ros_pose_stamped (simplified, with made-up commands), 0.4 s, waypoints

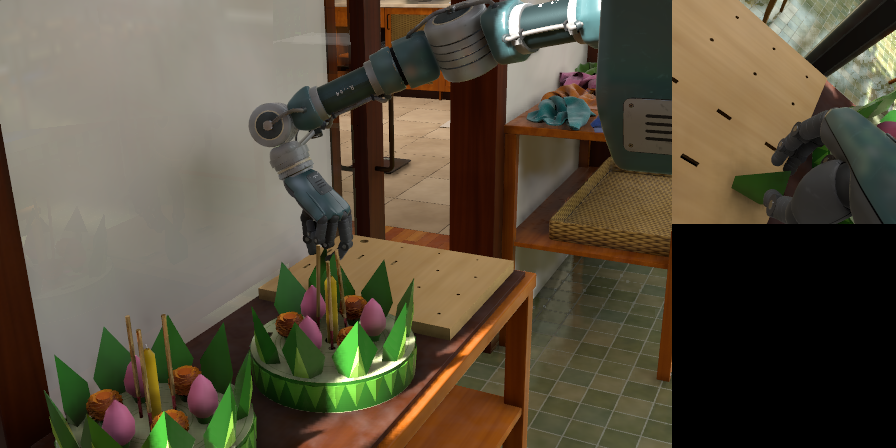R 593 -146 101, 17 0 -99, -99 0 -17, 22, tips 15 29 124, 23 67 125, 6 66 125, -10 40 65, -22 39 59. Base. Camera -67 937 601, 47 -81 -34, -87 -49 -4
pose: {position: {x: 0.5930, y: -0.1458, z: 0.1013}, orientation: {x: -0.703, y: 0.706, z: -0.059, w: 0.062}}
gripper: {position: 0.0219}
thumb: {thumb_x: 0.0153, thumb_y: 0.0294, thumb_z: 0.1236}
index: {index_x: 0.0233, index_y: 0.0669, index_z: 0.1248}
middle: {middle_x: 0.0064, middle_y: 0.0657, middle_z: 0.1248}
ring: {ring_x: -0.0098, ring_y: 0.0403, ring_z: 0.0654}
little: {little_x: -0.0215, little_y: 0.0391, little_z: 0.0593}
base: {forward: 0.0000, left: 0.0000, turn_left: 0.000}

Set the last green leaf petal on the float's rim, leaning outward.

pose: {position: {x: 0.5930, y: -0.1458, z: 0.0873}, orientation: {x: -0.706, y: 0.703, z: -0.061, w: 0.063}}
gripper: {position: 0.0156}
thumb: {thumb_x: 0.0153, thumb_y: 0.0306, thumb_z: 0.1239}
index: {index_x: 0.0235, index_y: 0.0642, index_z: 0.1249}
middle: {middle_x: 0.0064, middle_y: 0.0639, middle_z: 0.1250}
ring: {ring_x: -0.0098, ring_y: 0.0402, ring_z: 0.0659}
little: {little_x: -0.0211, little_y: 0.0391, little_z: 0.0596}
base: {forward: -0.0001, left: -0.0001, turn_left: 0.001}
